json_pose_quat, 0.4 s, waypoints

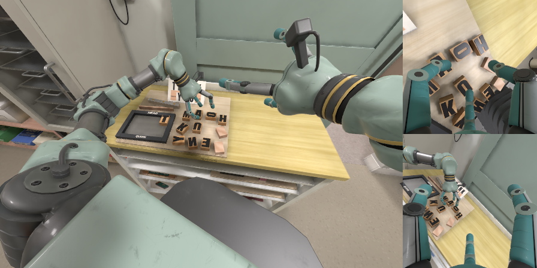R 413 81 379, 60 74 -29, 78 -63 0, 142, tips 0 -82 147, 71 41 147, -71 41 147. L 542 289 100, 20 -46 -86, 29 -81 51, 77, tips 0 46 147, 41 -23 147, -40 -24 146. Base. Camera 92 40 544, 55 32 -77, 50 -87 0
{"right": {"position": [0.413, 0.081, 0.379], "rotation": [0.255, -0.726, -0.345, -0.537], "gripper": 0.142, "thumb": [0.000, -0.082, 0.147], "index": [0.071, 0.041, 0.147], "middle": [-0.071, 0.041, 0.147]}, "left": {"position": [0.542, 0.289, 0.100], "rotation": [0.255, 0.950, 0.170, 0.062], "gripper": 0.077, "thumb": [0.000, 0.046, 0.147], "index": [0.041, -0.023, 0.147], "middle": [-0.040, -0.024, 0.146]}, "base": [0.000, 0.000, 0.000]}

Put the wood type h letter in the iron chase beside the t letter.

{"left": {"position": [0.592, 0.208, 0.092], "rotation": [0.259, 0.949, 0.171, 0.049], "index": [0.040, -0.024, 0.147], "middle": [-0.039, -0.025, 0.146]}}
